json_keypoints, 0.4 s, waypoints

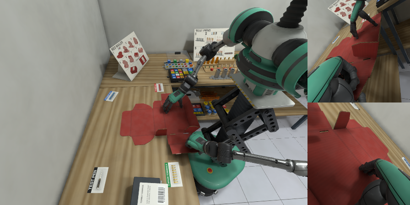R 402 -71 15, 3 2 -100, 93 36 3, 96, tips 16 -12 123, 21 105 124, 4 107 125, -13 106 121, -28 103 103. L 345 206 20, 10 -17 -98, -52 83 -20, 5, tips 17 -18 107, 20 -33 79, 6 -44 74, -10 -40 66, -21 -39 60. Base. Camera 565 583 713, -3 -72 -69, -100 5 -1
{"right": {"points": [398.8, -73.1, 134.6, 347.9, -91.9, 12.8, 455.9, -49.6, 16.4], "thumb": [16.1, -12.1, 123.1], "index": [21.4, 105.3, 124.4], "middle": [3.7, 107.0, 124.7], "ring": [-12.7, 106.5, 121.3], "little": [-27.8, 103.4, 102.8]}, "left": {"points": [332.4, 227.3, 137.7, 338.4, 216.6, 17.7, 351.3, 196.1, 22.7], "thumb": [17.0, -18.4, 106.7], "index": [19.5, -32.9, 78.7], "middle": [6.1, -43.5, 74.0], "ring": [-9.7, -40.1, 66.1], "little": [-21.3, -39.5, 59.7]}, "base": [0.0, 0.0, 0.000]}

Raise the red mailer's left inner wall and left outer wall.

{"right": {"points": [399.2, -73.3, 125.7, 346.1, -93.3, 5.2, 453.6, -49.9, 6.3], "thumb": [15.2, -10.7, 123.8], "index": [21.4, 105.5, 124.8], "middle": [4.5, 105.2, 126.4], "ring": [-12.6, 106.6, 121.2], "little": [-28.1, 104.5, 101.7]}, "left": {"points": [339.2, 212.4, 177.0, 340.8, 206.2, 56.5, 348.1, 182.9, 60.3], "thumb": [16.2, -17.9, 106.2], "index": [19.5, -32.9, 78.3], "middle": [6.0, -43.8, 74.6], "ring": [-9.8, -40.2, 66.2], "little": [-20.8, -39.7, 59.8]}, "base": [0.0, -0.1, 0.000]}
